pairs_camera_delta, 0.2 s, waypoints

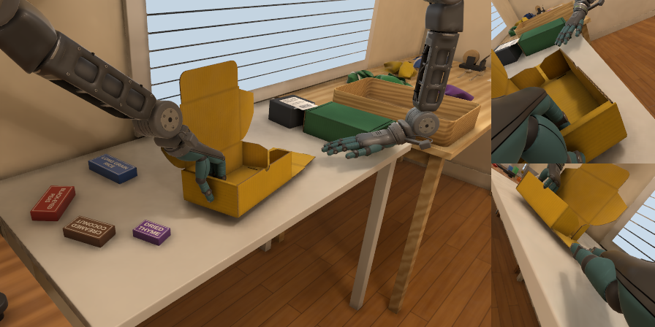R 313 16 1175, -38 82 43, -92 -34 -18, 29, tips 56 104 74, 26 143 97, 4 154 102, -17 145 98. L -70 68 907, 11 95 31, -61 31 -73, 3, tips 15 -35 123, 19 -54 125, 5 -54 125, -12 -53 121. Base. Camera 1271, 4 -89 -46

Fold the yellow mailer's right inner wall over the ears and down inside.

R: position x=-3 y=+27 z=+13 rotation rx=-0.1 ry=+0.1 rz=-0.3 grip=-1 thumb thumb_x=+0 thumb_y=+0 thumb_z=+0 index index_x=+0 index_y=+0 index_z=+0 middle middle_x=+0 middle_y=-1 middle_z=+0 ring ring_x=+0 ring_y=+0 ring_z=+0 | L: position x=-5 y=-6 z=-1 rotation rx=-2.9 ry=+2.5 rz=-2.8 grip=-3 thumb thumb_x=+4 thumb_y=-32 thumb_z=-15 index index_x=+1 index_y=+21 index_z=-10 middle middle_x=+0 middle_y=+12 middle_z=-6 ring ring_x=+0 ring_y=+3 ring_z=-1 | base forward=+0 left=+0 turn_left=+0.0
